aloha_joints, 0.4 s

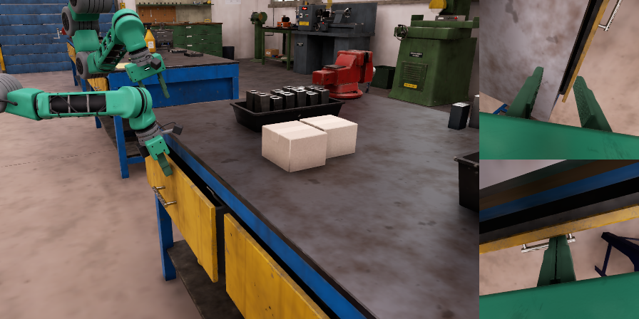R joints -34 3 37 52 163 90 121, 467 126 155, 15 30 -94, 90 -43 0, 0. L joints -11 -58 67 109 101 148 99, 299 247 338, 12 27 -95, -39 -87 -30, 50. Torso joints 208. Base. Camera 1286 -553 603, -59 72 -36, 78 63 -1
[-0.200, -1.020, 1.178, 1.897, 1.766, 2.585, 1.724, 0.48, -0.590, 0.058, 0.646, 0.909, 2.853, 1.573, 2.120, 0.00, 0.208, 0.000, 0.000, 0.000]

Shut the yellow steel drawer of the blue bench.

[-0.196, -1.018, 1.179, 1.896, 1.768, 2.584, 1.721, 0.48, -0.591, 0.069, 0.641, 0.903, 2.859, 1.564, 2.123, 0.00, 0.208, 0.000, 0.000, 0.000]
